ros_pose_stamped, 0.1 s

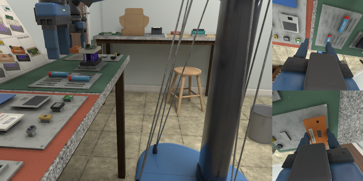R 558 -180 850, 0 1 -100, 100 1 0, 58. L 424 273 906, 0 0 -100, 1 -100 0, 58. Base. Camera 156 806 1001, 10 -93 -35, -99 -11 0
right_pose: {position: {x: 0.5578, y: -0.1800, z: 0.8497}, orientation: {x: -0.705, y: -0.709, z: -0.003, w: 0.001}}
right_gripper: {position: 0.0577}
left_pose: {position: {x: 0.4238, y: 0.2726, z: 0.9056}, orientation: {x: 1.000, y: 0.007, z: -0.002, w: 0.000}}
left_gripper: {position: 0.0582}
base: {forward: 0.0000, left: 0.0000, turn_left: 0.000}

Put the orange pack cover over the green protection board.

right_pose: {position: {x: 0.5422, y: -0.1588, z: 0.8873}, orientation: {x: -0.705, y: -0.710, z: -0.002, w: 0.002}}
right_gripper: {position: 0.0518}
left_pose: {position: {x: 0.4233, y: 0.2728, z: 0.9058}, orientation: {x: 1.000, y: 0.007, z: -0.001, w: 0.000}}
